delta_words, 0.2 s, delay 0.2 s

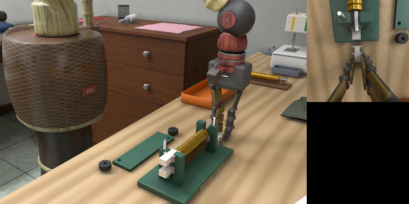R 181 355 686, -1 100 1, -81 -1 59, 15. Camera 383, 0 38 93, 100 -1 0

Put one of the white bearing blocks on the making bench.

R down 6 tipaway 0 open 15
